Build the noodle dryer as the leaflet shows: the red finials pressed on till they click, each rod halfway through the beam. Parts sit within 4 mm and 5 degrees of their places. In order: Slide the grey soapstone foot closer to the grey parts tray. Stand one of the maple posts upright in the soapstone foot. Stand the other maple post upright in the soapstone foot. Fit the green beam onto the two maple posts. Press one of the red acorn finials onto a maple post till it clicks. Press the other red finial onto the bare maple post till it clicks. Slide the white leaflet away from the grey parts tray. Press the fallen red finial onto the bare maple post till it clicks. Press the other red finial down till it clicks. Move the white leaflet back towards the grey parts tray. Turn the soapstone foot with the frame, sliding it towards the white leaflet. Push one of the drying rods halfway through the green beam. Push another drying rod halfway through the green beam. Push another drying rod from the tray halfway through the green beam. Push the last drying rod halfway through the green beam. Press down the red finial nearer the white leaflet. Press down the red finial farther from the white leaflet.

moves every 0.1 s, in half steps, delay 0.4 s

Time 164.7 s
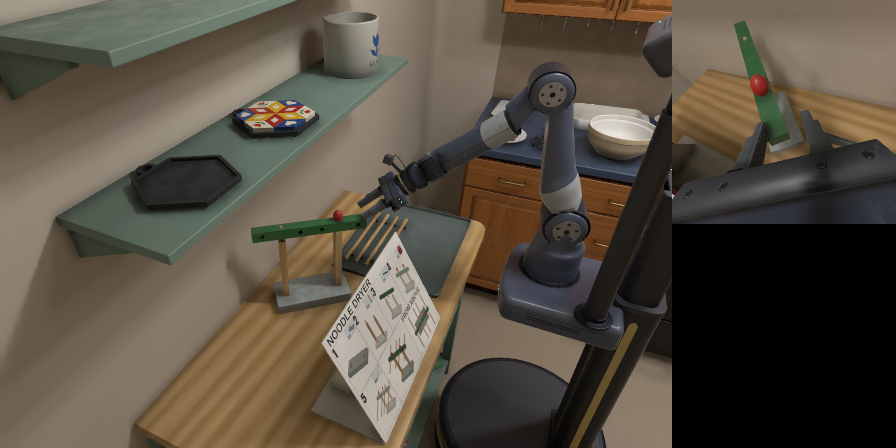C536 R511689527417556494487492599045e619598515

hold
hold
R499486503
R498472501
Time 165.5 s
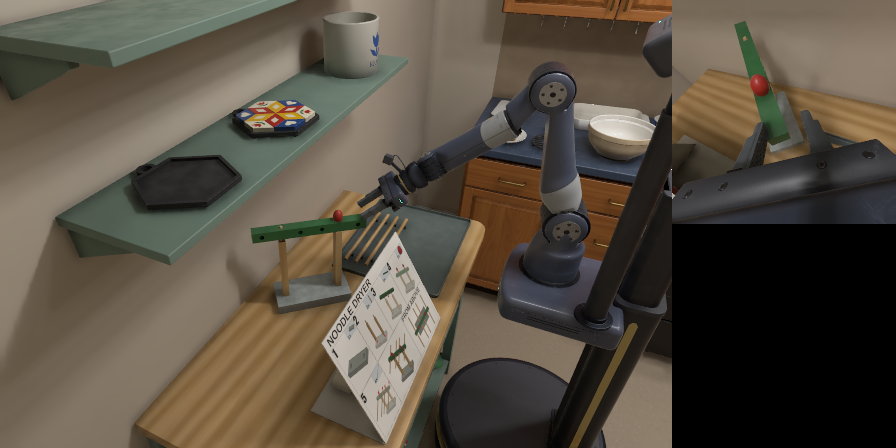C536 R511688528418556494487492599045e620598514

R495496442493478485500
R493506431492474484500
R493510427493472481500
R495508428490472480500
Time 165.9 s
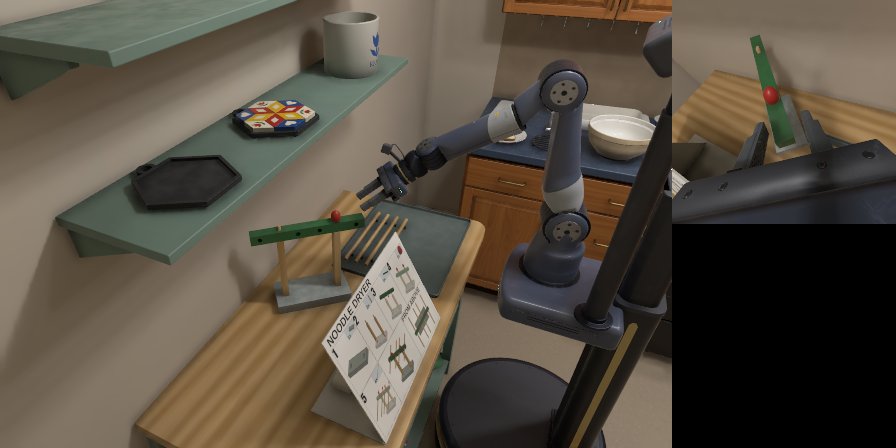C536 R510680524420559490483493598045e624596513

R497508427490470480500
R495506428491470482500
R495506428491472482500
R495506428491472482500
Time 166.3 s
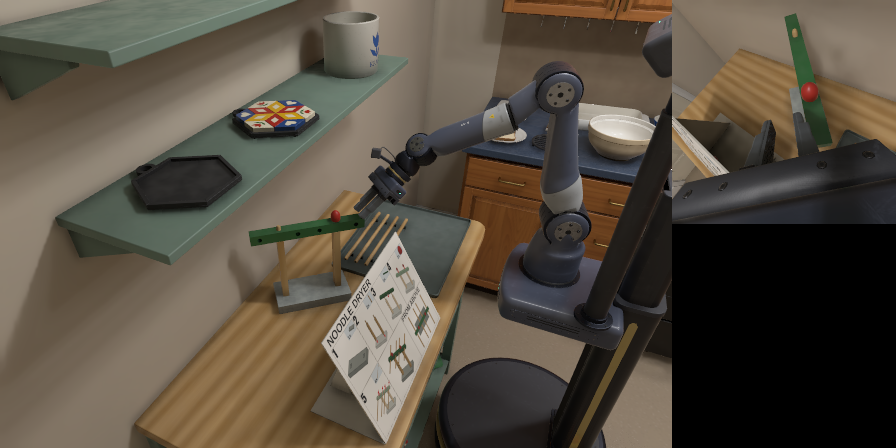C536 R508680510431567473465501594026e620597512

R497506429491470482500
R497506429490470480500
R498506431490472480500
R498506431491472482500
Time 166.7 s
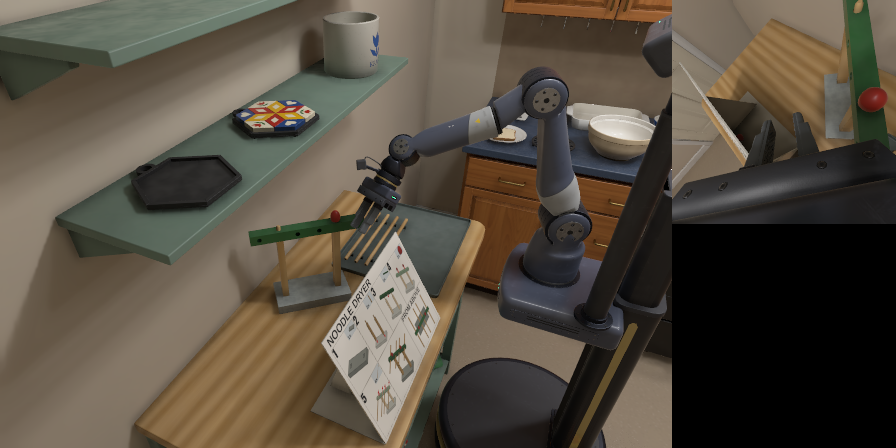C536 R507682494449574456447514584026e612600511

R499504430490472483500
R498504431490472483500
R497504434491472482500
R498504440491474482500
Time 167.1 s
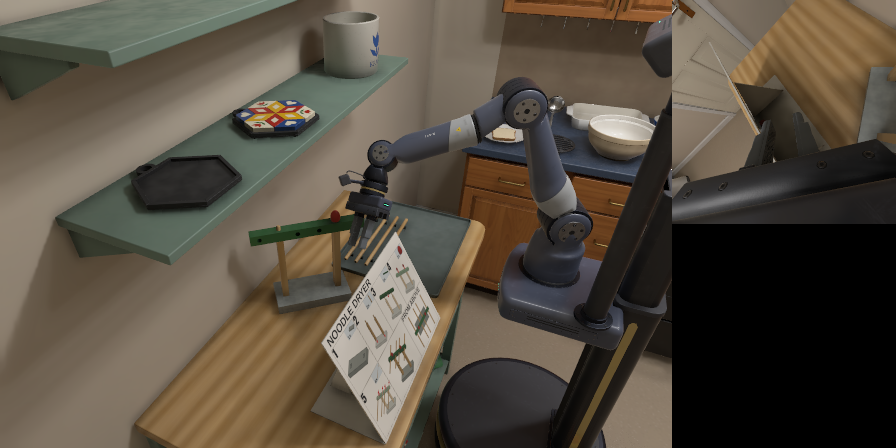C536 R506684478472577442433527569026e601605509

R500502451492478486500
R500500462494484490500
R502498480497492495500
R503498493499498498500
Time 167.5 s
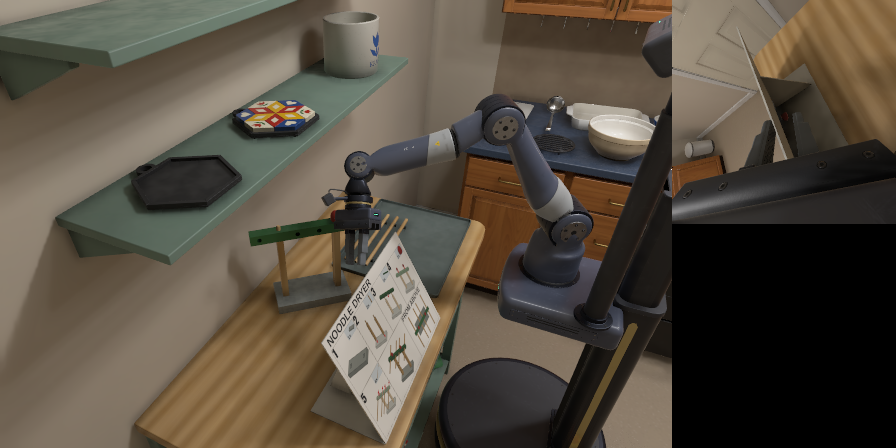C536 R505685463496575434425541552026e588614505

hold
hold
hold
R509508499498498501500
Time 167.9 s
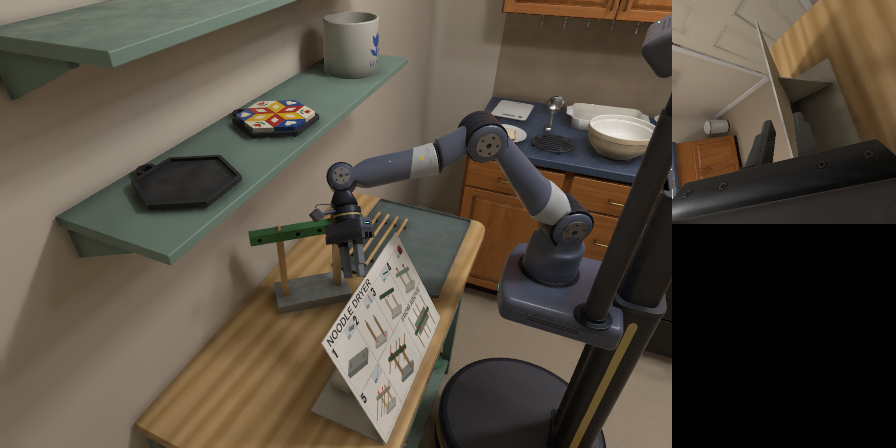C536 R505686454510572432423549541026e580621502

R517518497497498502500
R522526494
R524528493498500501500
R521530492
R519530493
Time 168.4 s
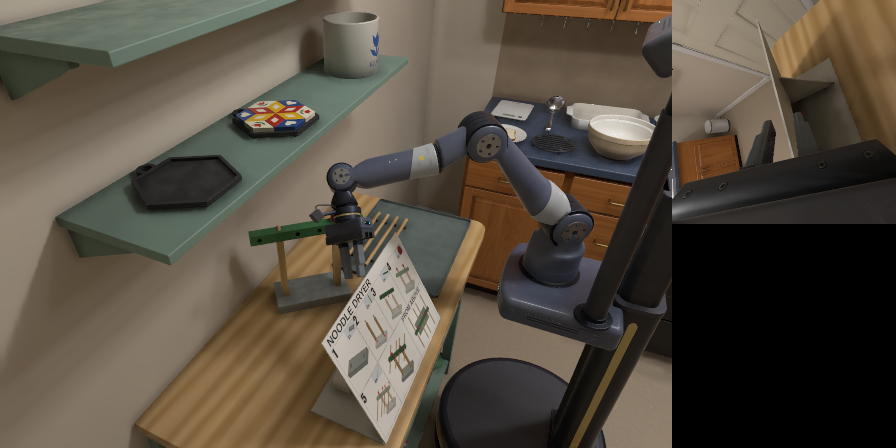C536 R505687454511572431423550540026e580621502

R516526495
R514520496
hold
hold
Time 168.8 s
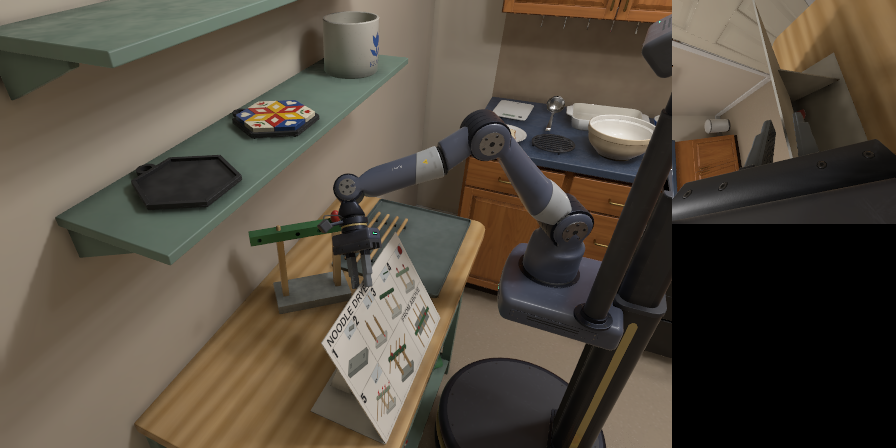C536 R509693452510571430422550539026e582620501

hold
R503498501500500500474
hold
hold
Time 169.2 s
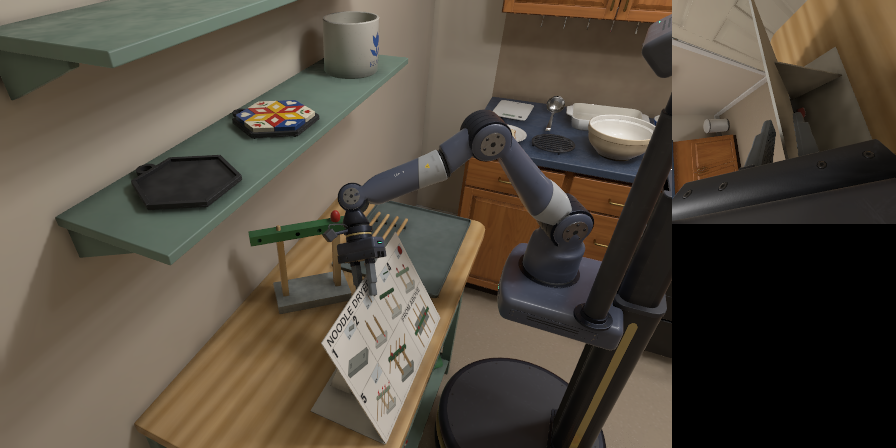C536 R512698451510571430422550539026e582620500

hold
hold
hold
hold
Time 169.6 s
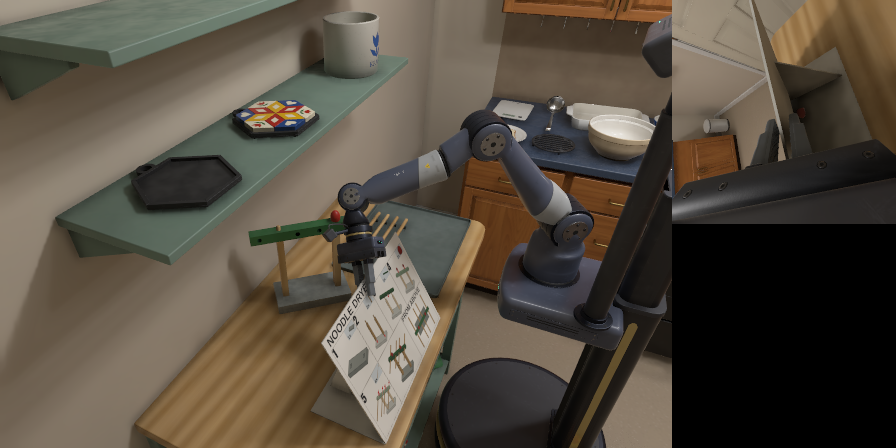C536 R512698451511571430422550539012e582620500

R503496501
R503492501
R503490501
hold
R502494503
hold
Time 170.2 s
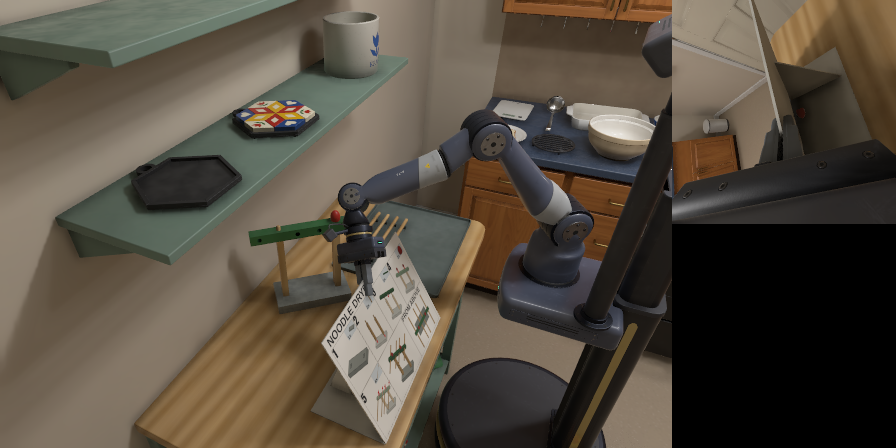C536 R512698451510571430422549539003e582620500

hold
hold
R503494501
R503490501
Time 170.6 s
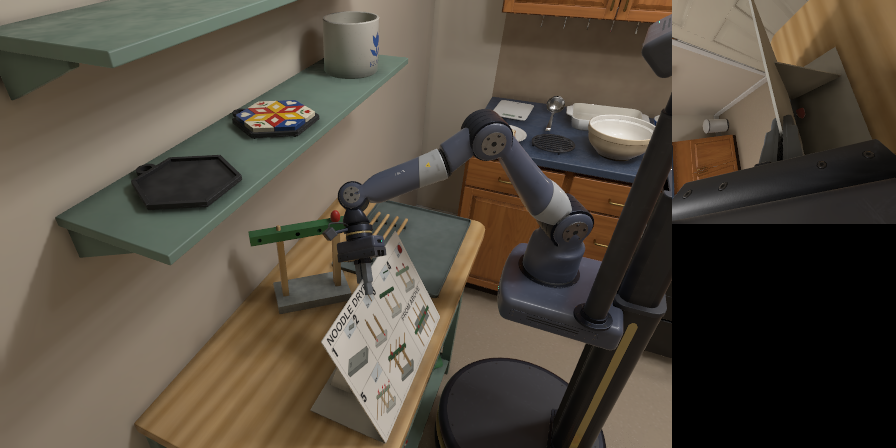C536 R512697451510571430422549539003e582619500

R503488501
R503488501500504500500
R501492497499510498500
R498494497499516498500
R495496496499522498500
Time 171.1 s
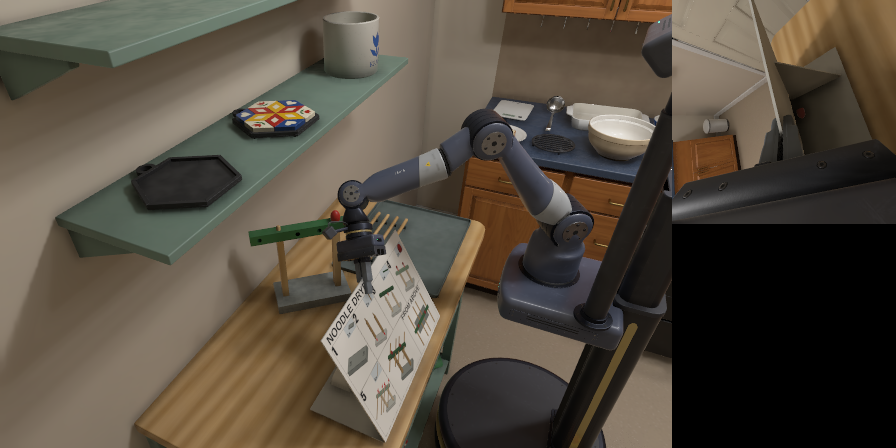C536 R512696451510571430422549539003e582619500

R494496494500524500500
R496498493502526499500
R494498494501530497500
R492496495499530498500
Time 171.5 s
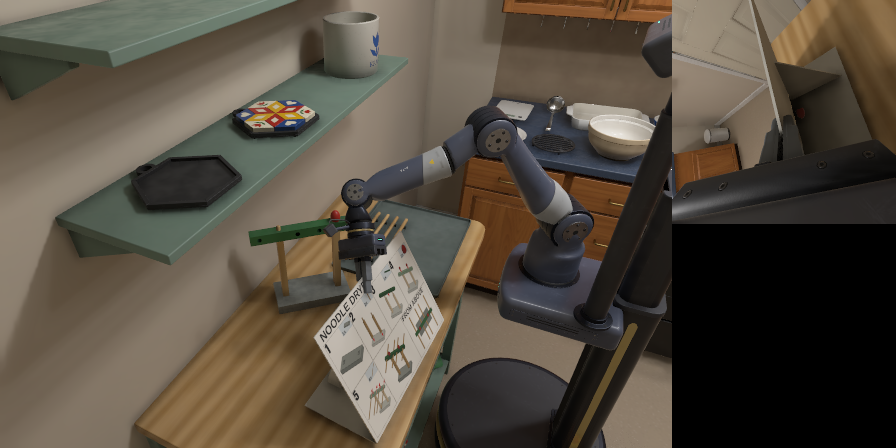C536 R511695450504571429426550546003e584618500

R492498495500528500500
R494496494500530500500
R494496494499530498500
R493496497501528497500
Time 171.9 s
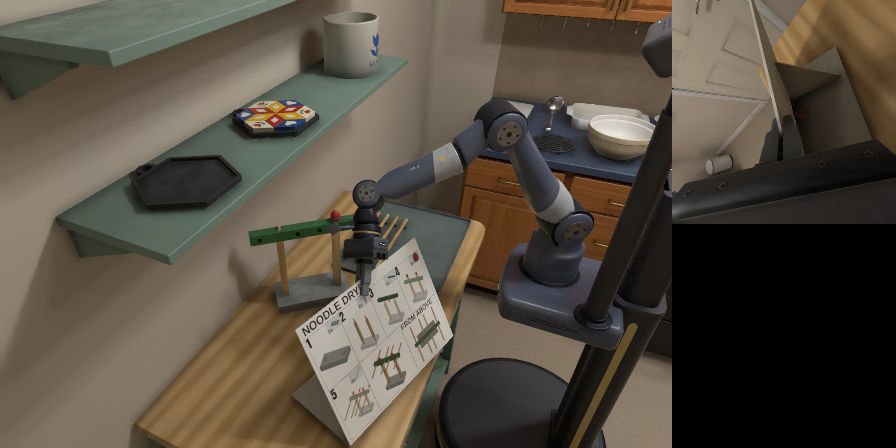C536 R508695448488571431438550561003e589614500

R492498495501530497500
R494498494500530500500
R495498496500528500500
R493496497499526498500
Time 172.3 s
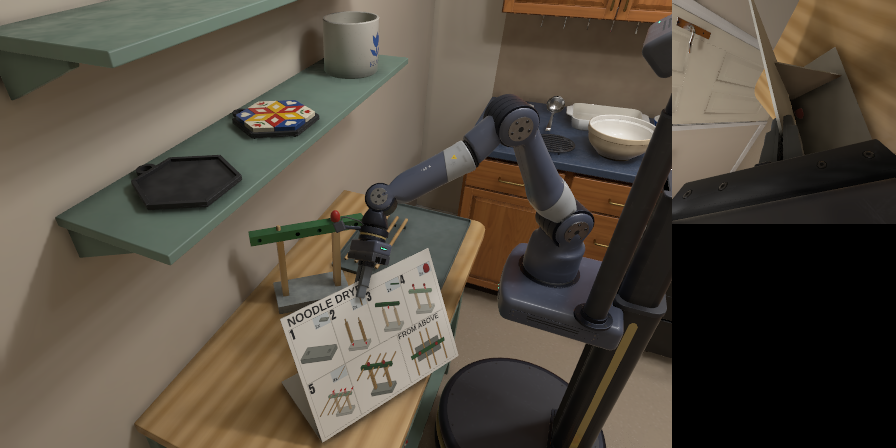C536 R506695447471571436456549575003e595610498

R494496499499526498500
R496498498500522500500
R499498498500516500500
R500496500497512499500
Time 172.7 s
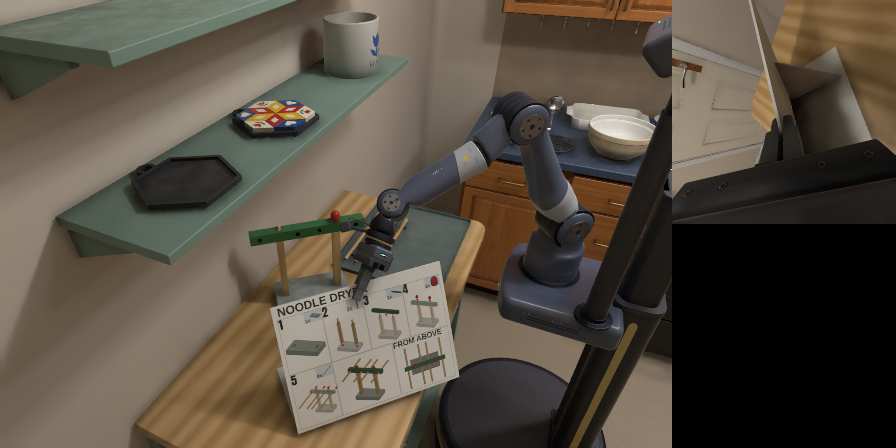C536 R504695445457571445474549583003e598608495

R500496500497506499500
R501502502
R503508501
R503508501498502501500
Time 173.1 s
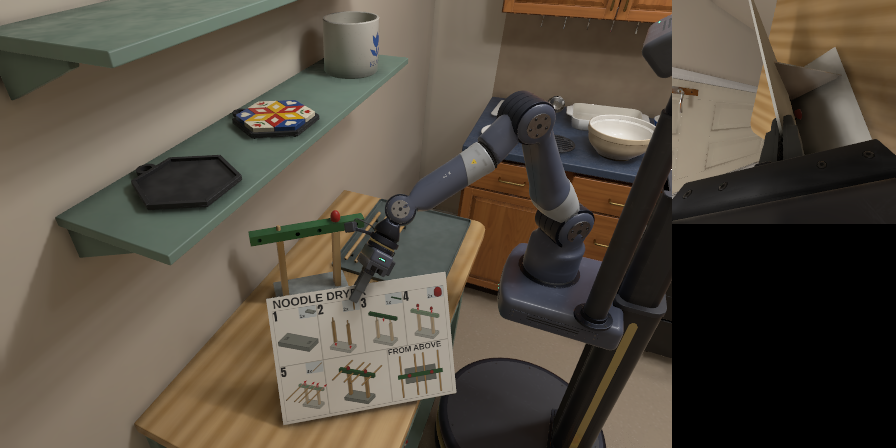C536 R503695445450571451485549586003e600607494

R503506501
hold
hold
hold
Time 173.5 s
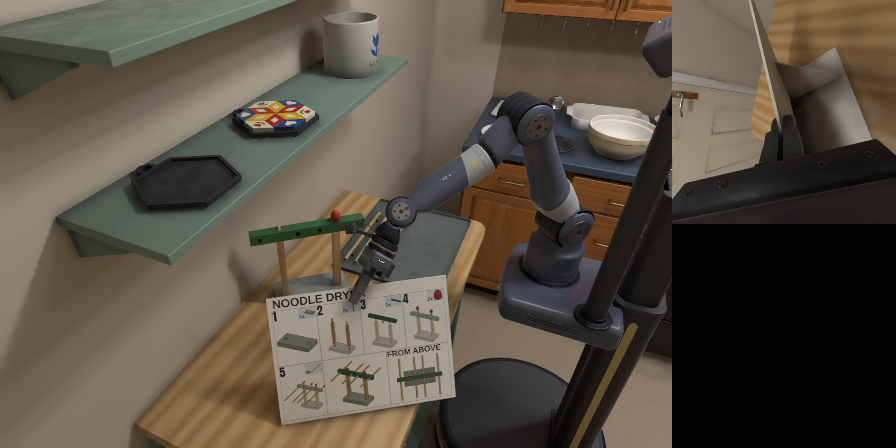C536 R503696445449571451487549586003e600607494

R502500503502500499524
hold
hold
R503500501
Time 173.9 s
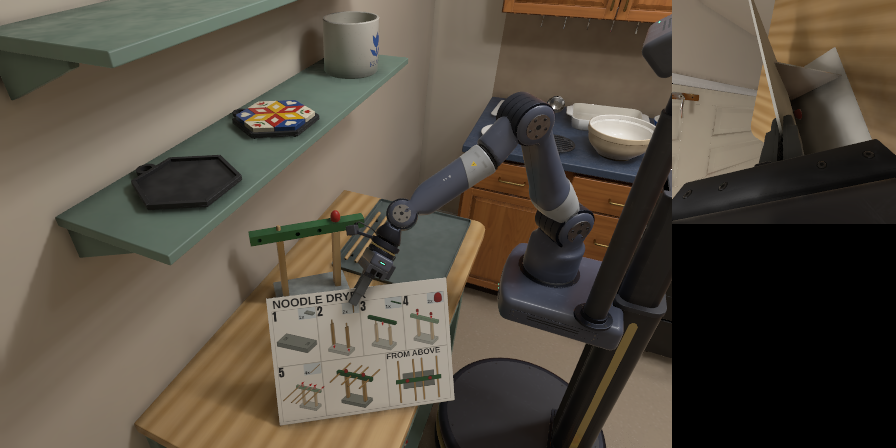C536 R503697445448570451487550586003e599607493

hold
R503498501
R502496503
R501486509
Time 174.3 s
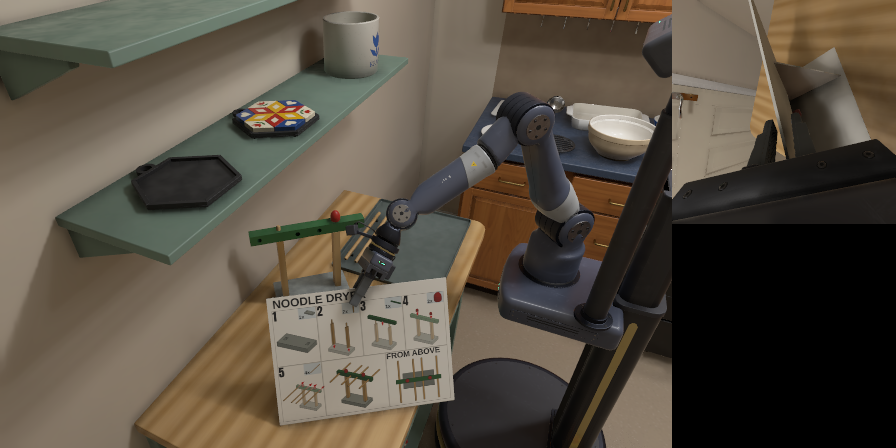C536 R502697445449571452487549586026e599607493

R501472516
R499458524
R498450527
R496450528500496500500
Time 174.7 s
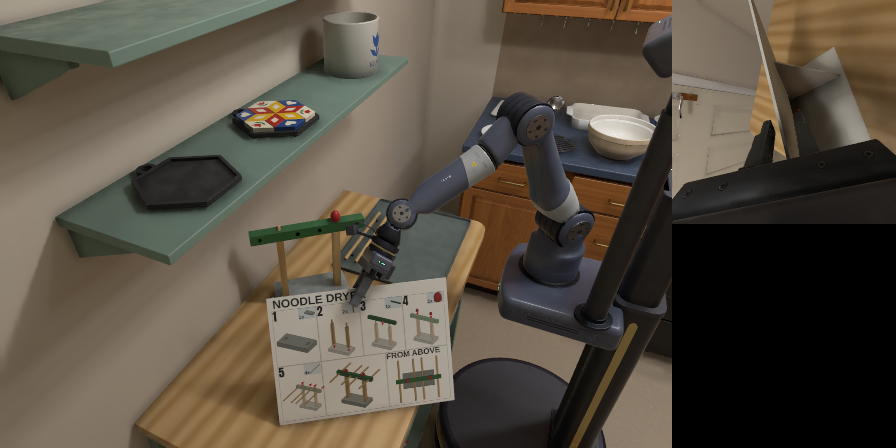C536 R502696445449571452487549586027e600607494

R496454528501492502500
R496470524505484504500
R496484517506478506500
R495500515504472507500
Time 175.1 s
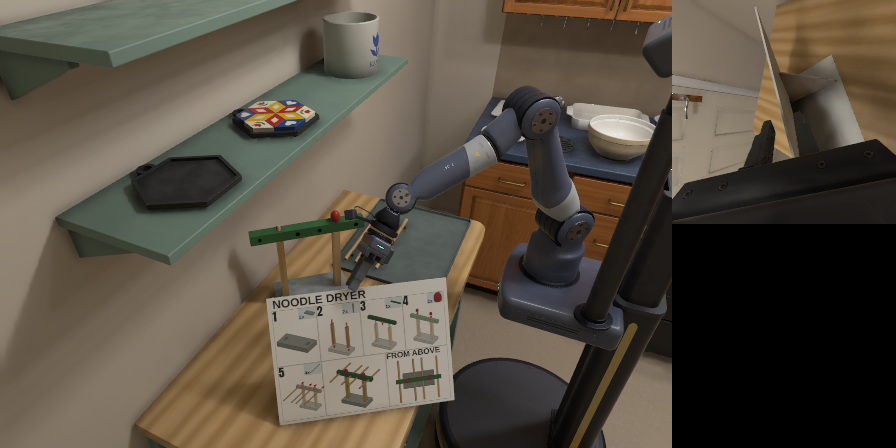C536 R502688450449571452487549586027e603605496

R493512516505468509517
R492524517505466511500
R489530516503466512500
R488540512501466513500
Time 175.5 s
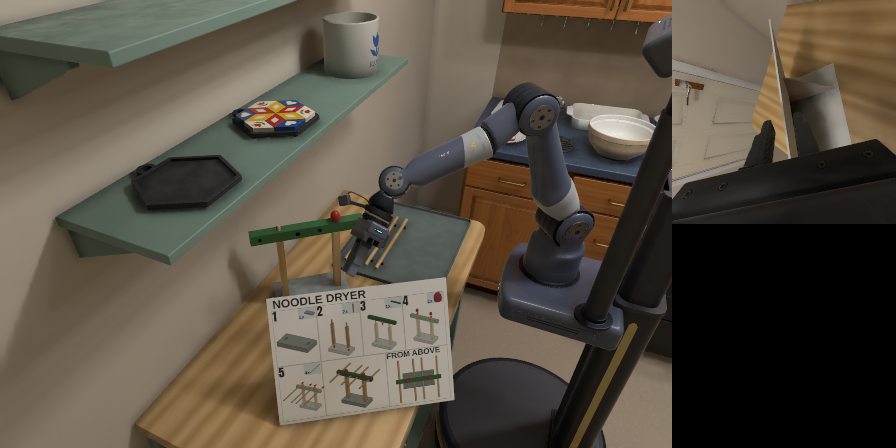C536 R500682454454571447474546585027e604604499

R487546510501466513500
R488550503499468514500
R487550494498468513500
R489554486498466513500
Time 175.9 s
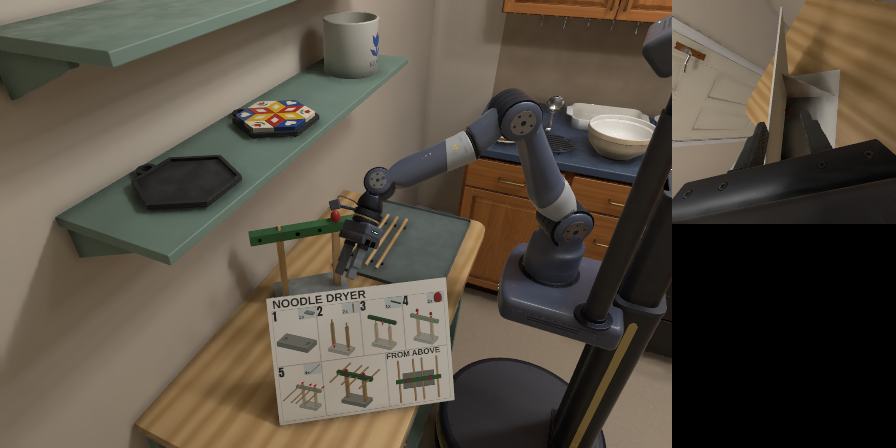C536 R498690458463569438447539575044e594610502

R490556480497466514500
R492556472494468513500
R496558467494468513500
R500560462493470516500
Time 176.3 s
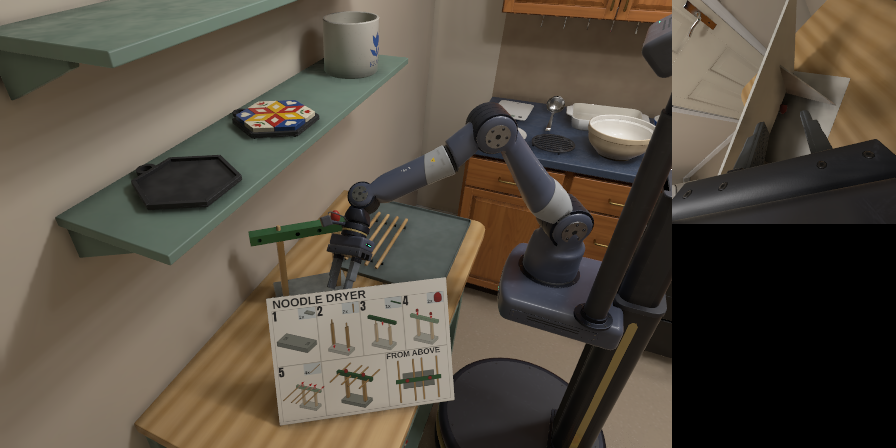C536 R495700457472567431428533561044e585617503

R502560461492470517500
R504560460489470516500
R504560460487470517500
R506562461487472517500
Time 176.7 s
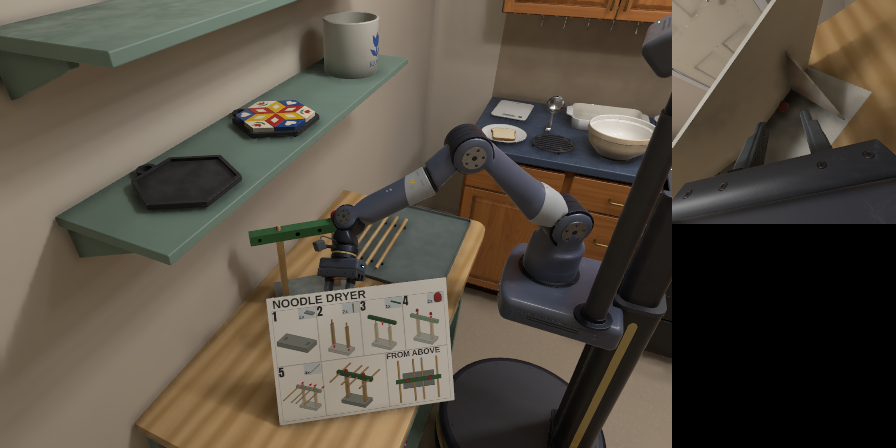C536 R493714450484562423412527540044e574629502

R508564460488472519500
R508562460486474520500
R506558461487476517500
R506544468490480513500
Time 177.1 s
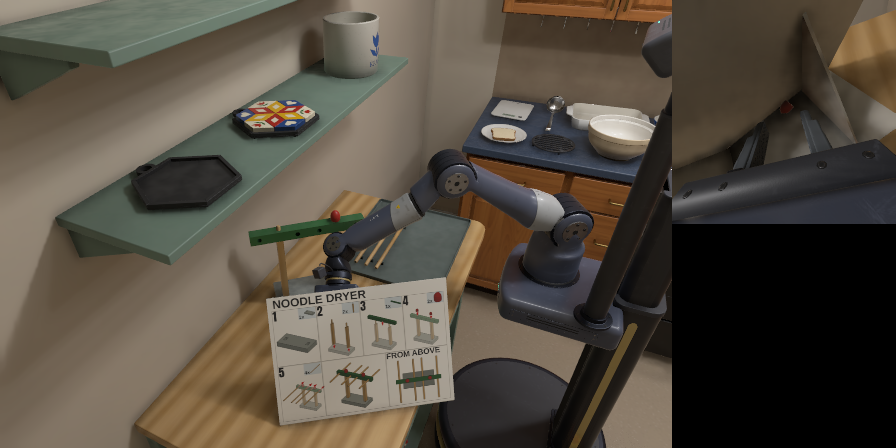C536 R493727441496554416403517516044e565644499

R507532477493484511500
R504516488
R502506496
R503498501498500501500
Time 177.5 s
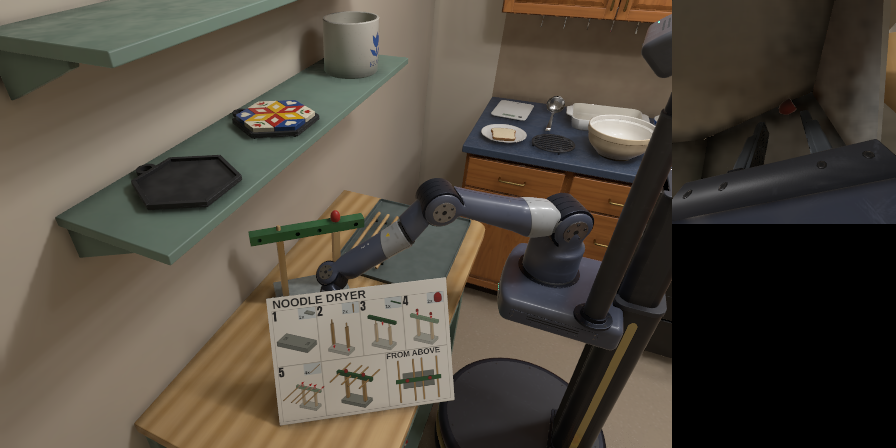C536 R494742432507546411400504494044e558665494

R503498501
hold
hold
R502502492
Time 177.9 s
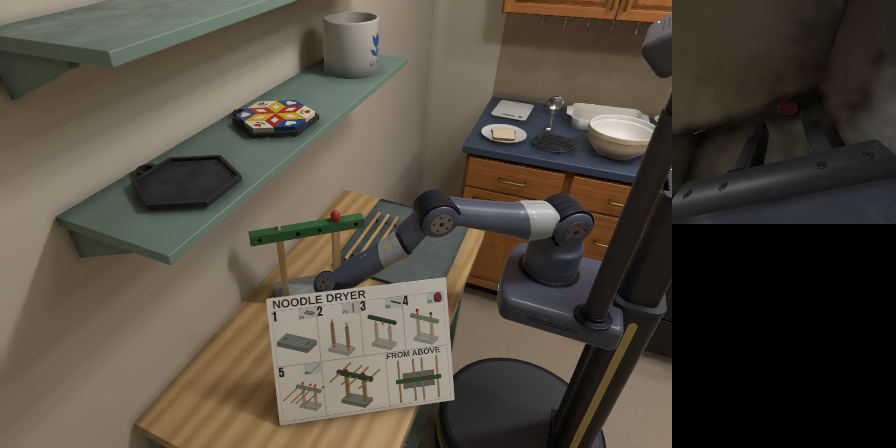C536 R495745430509545411400501490044e557669493

R502508480
R503516470500498500500
R503518467
R504516469
R505512474499500503500
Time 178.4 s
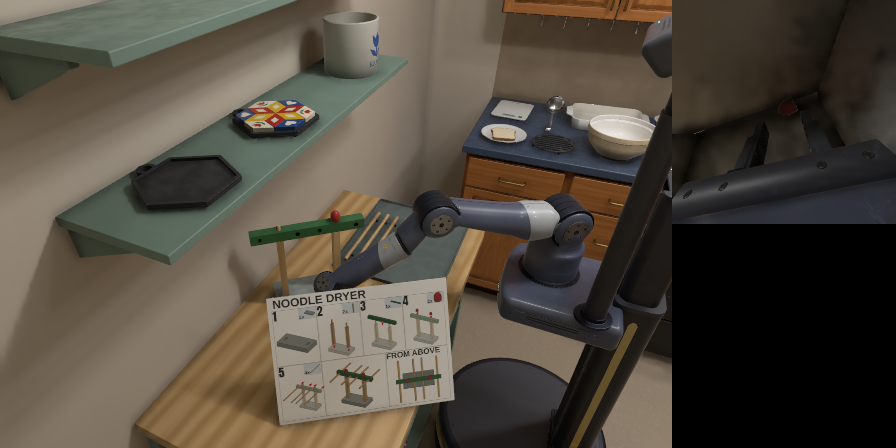C536 R494745428509544411400501490044e557670492

R505510478
R505508481
R503508482
R504508483
